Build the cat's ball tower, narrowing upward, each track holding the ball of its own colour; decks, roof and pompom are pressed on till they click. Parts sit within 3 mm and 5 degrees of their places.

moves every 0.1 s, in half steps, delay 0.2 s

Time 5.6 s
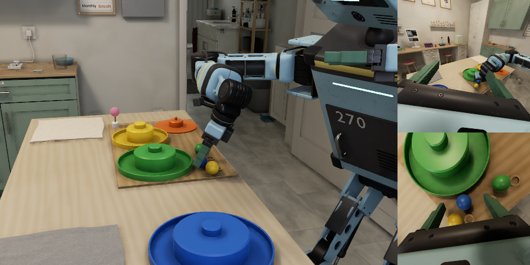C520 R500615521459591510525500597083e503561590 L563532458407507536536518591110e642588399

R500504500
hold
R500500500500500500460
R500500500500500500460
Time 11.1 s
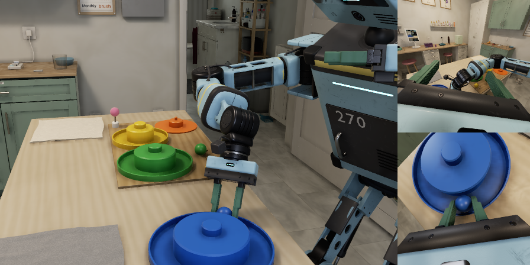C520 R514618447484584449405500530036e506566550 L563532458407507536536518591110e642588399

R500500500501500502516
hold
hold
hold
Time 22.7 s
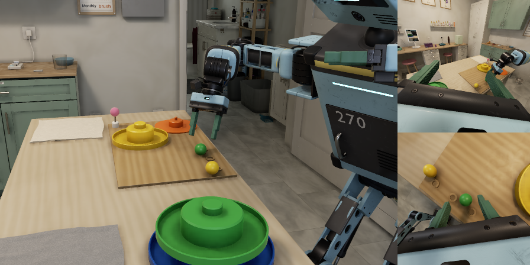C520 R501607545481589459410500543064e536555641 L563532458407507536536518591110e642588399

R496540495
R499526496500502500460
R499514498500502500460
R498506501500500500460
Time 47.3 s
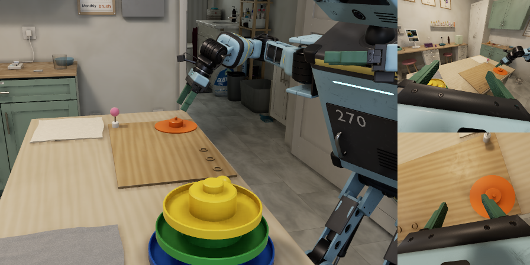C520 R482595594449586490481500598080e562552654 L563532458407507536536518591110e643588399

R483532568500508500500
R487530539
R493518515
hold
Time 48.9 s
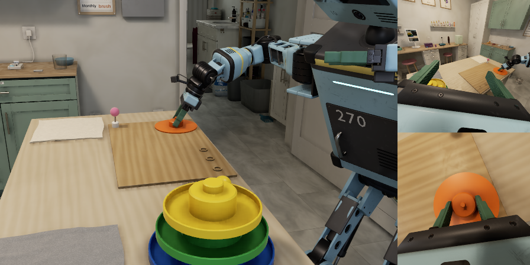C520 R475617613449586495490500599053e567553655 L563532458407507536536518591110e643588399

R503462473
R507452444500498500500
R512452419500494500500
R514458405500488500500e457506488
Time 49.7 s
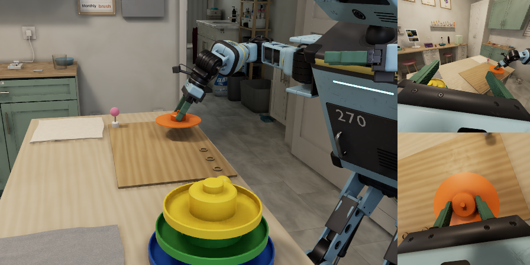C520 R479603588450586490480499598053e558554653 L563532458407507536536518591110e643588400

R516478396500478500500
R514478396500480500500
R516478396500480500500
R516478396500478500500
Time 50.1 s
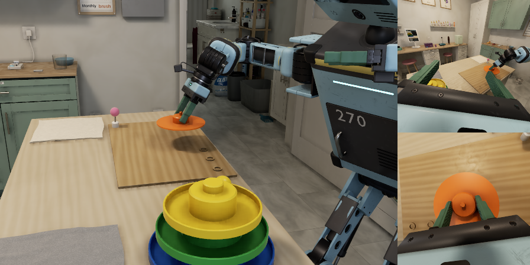C520 R483598565452586482465500594053e543554646 L563532458407507536536518591110e643588399

R516476396500478500500
R514476396498478501500
R515478398498480501500
R517478397500480500500e437490419
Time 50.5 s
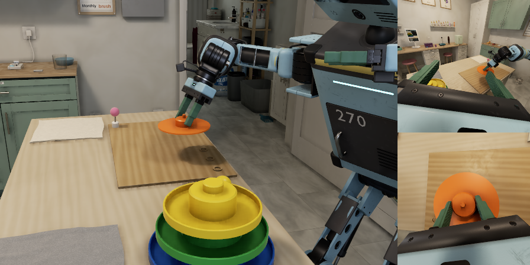C520 R487593541456586475450500586053e526554633 L563532458407507536536518591110e643588399

R516476396500478500500
R516476396500478500500
R517478397500480500500
R517476397498480501500
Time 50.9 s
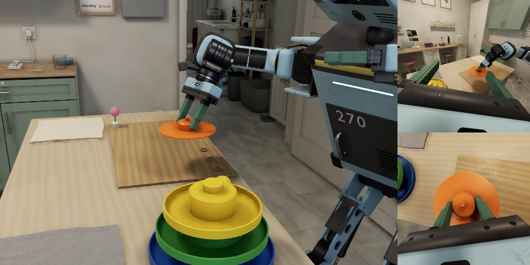C520 R490588518461586468436500577053e512552615 L563532458407507536536518591110e643588399

R517476397498478501500e473484410
R517478397498478501500e479480410
R517478397498480501500
R517476397500480500500
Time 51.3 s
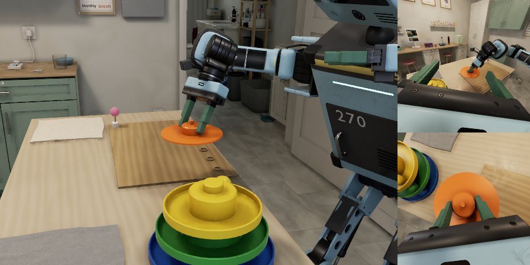C520 R494583495466586462425500566053e504550594 L563531458407507536536518591110e643588399

R517476397500478500500
R517478397498478501500
R517478397498480501500
R517476397498480501500
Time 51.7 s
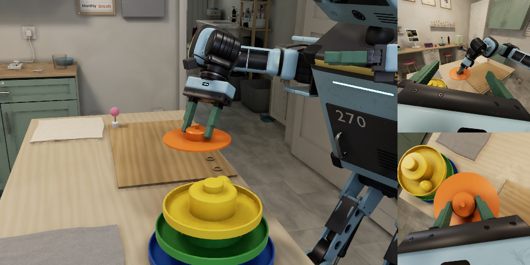C520 R498579475472586458416500555053e502547573 L563532458407507536536518591110e643588399

R517478397498480501500
R517482397498480501500e526486409
R517484397499482503500e533486406
R516490400499486503500e539492406
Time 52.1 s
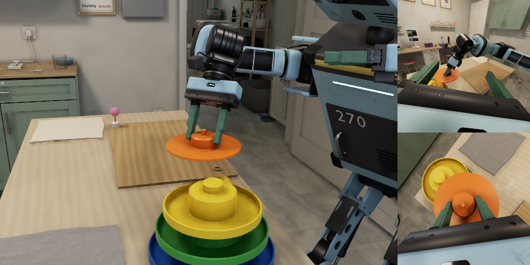C520 R502574449481586453408500539053e505545552 L563532458407507535536518591110e643588399

R514500405498490501500e543498411
R510512430e534502438
R505520462
R499514485
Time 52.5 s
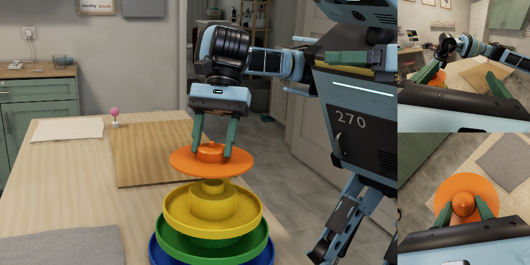C520 R506573428485586452404500530053e514543532 L563532458407507535536518591110e642588399

R499506498500500500500
hold
hold
R500514496
R501528491502500499500
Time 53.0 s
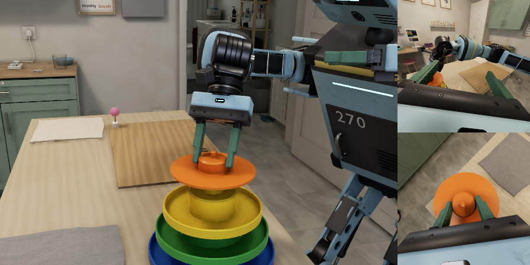C520 R506575425485586451405500530053e517544527 L563532458407507536536518591110e642588399

R501530491
R501524497
R501524502
R499524503
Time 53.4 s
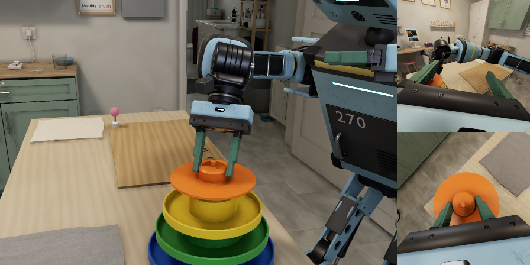C520 R507580423485586452405500530053e517546526 L563532458407507536536518591110e642588399

R500522500
R500520500
R500518500
hold
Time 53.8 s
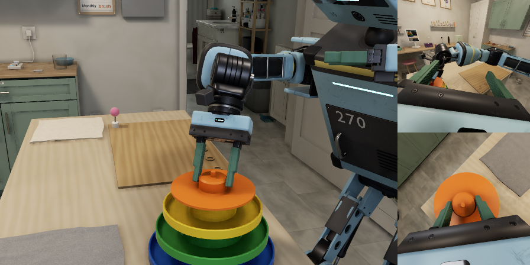C520 R507585423485586452405500530053e517549526 L563532458407507536536518591110e642588399

hold
R500508500
R501502502502500499527
R501500502
hold
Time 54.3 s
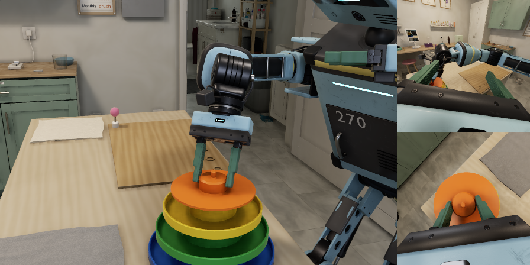C520 R507585423485586451405500530053e516549526 L563532458407507536536518591110e642588399

hold
R500496500
R501476504
R500456513
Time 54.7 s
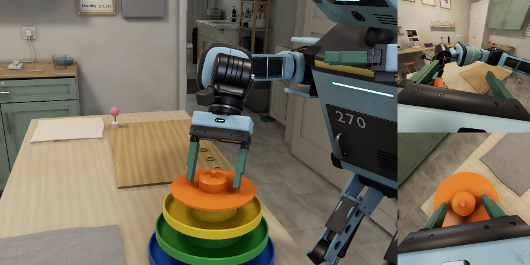C520 R507585424485586452405500530080e516549527 L563532458407507536536518591110e642588399

R489448538500502500500
R476454567500504500478
R466470585500508500500
R459486596502512499500
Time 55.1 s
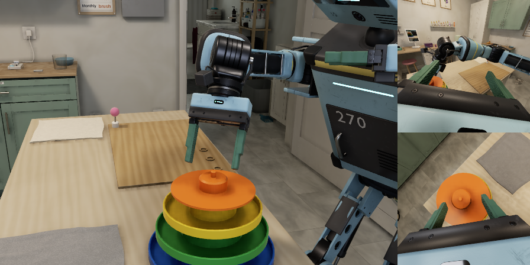C520 R505575430484586452405499531080e515545530 L563532458407507536536518591110e642588399

R456500598502516499500
R456506598500520500500
R456510598500522500500
R456510598500524500500
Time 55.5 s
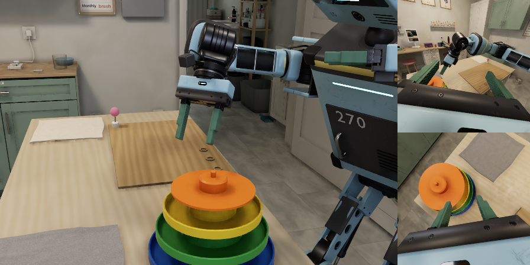C520 R496573450479586454409499540058e506544548 L563532458407507536536518591110e642588399

R456512598500524500500
R456512598500522500500e495504589
R455512596502522499500e501500587
R454510599500522500500
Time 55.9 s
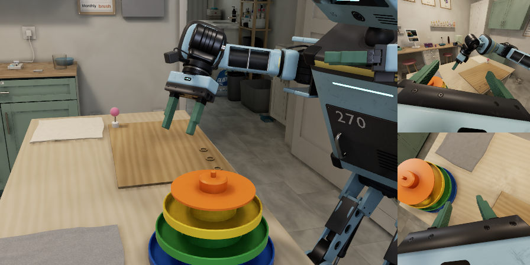C520 R486575472471586458417499556058e502546568 L563532458407507536536518591110e642588399

R456512598500522500500
R456510598500522500500
R456512598502522499500
R456512598500522500500
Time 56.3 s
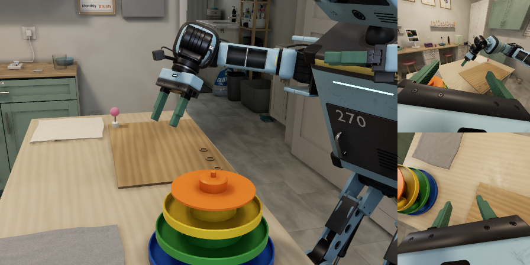C520 R476577494464585463428500569058e503547587 L563532458407507536536518591110e643588399

R456510598500524500500
R456510598500524500500
R456512598500522500500e528502564
R456512598500522500500
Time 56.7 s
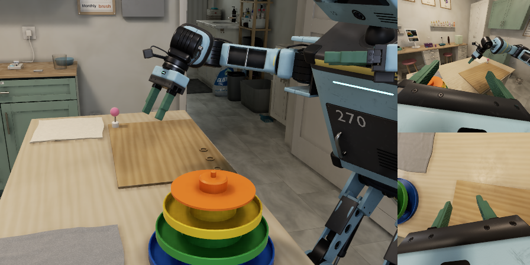C520 R466580516458585470441500581058e507550604 L563532458407507536536518591110e643588399

R456510598501522502500
R456510600501522502500
R456510600500524500500
R456510598500524500500
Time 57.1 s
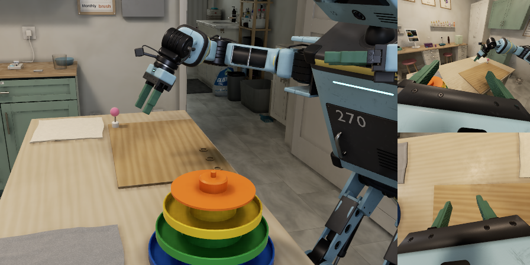C520 R456582538453585477456500590058e514552617 L563532458407507536536518591110e643588399

R456510598501522502500
R456512600501522502500
R458510599500522500500
R457510597500522500500
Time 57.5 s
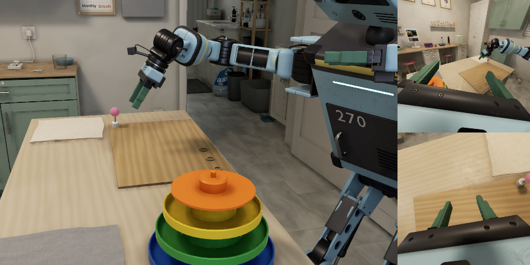C520 R446585560449585486472500596058e520553626 L563532458407507536536518591110e643588399

R456512598501522502500
R456514598501524502500
R456516600501522502500
R457518595501518502500
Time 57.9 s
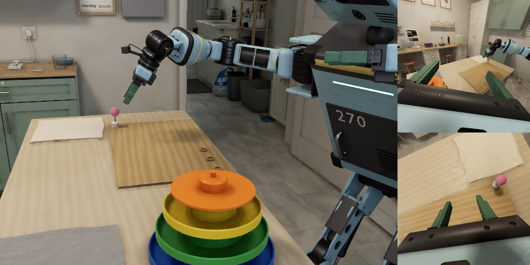C520 R436587582447585494489500599058e525554631 L563532458407507536536518591110e643588399

R458526593500516500500
R461530583500510500500
R471532558501506502500
R482530532
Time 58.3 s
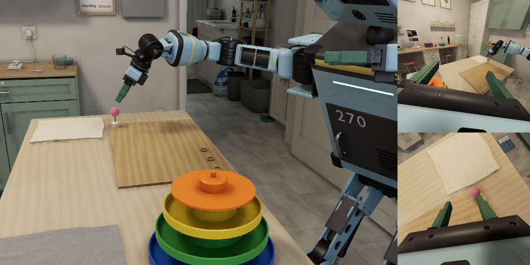C520 R426592603447585501502500600058e526554633 L563532458407507536536518591110e643588399

R492518512
R497504503
hold
R500500500
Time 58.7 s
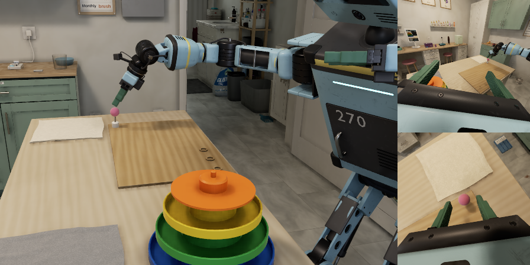C520 R423597609446584502504500600058e526555632 L563532458407507536536518591110e643588399

R500504500
R496524500
R491548499
R489570498
R487582499
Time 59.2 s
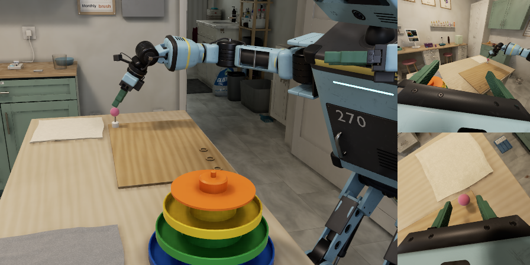C520 R422599609446584502504500600058e525555632 L563532458407507536536518591110e643588399

R489568500
R493544498
R497520499
hold
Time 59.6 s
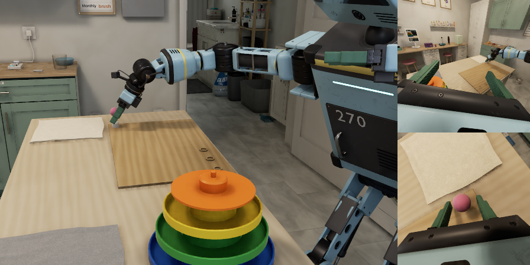C520 R420614609446584503504500600058e523558629 L563532458407507536536518591110e643588399

hold
R500500500500500500460
R500502500500500500460
R500502500500500500461
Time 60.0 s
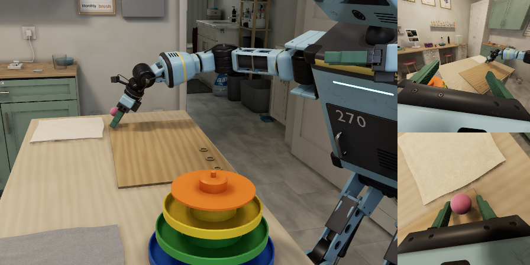C520 R419618609446584502504500600057e522559628 L563532458407507536536518591110e643588399

hold
hold
hold
hold
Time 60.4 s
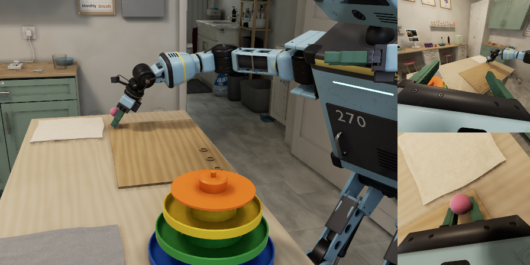C520 R419618609446584502504500600025e522559628 L563532458407507536536518591110e643588399

hold
R504480488
R513458472500498500500
R526450445500496500500
R537454422499494498500
R541462405499488498500
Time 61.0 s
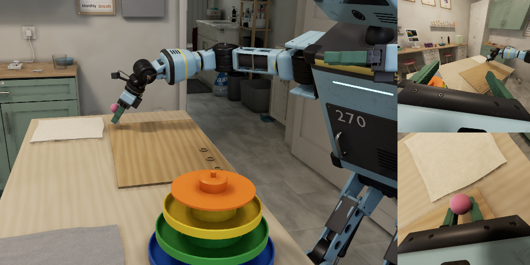C520 R421613606446584502503500600025e523558629 L563532458407507536536518591110e643588399

R544468402500482500500
R544474400500478500500
R546476400499478498500
R545478398499476498500
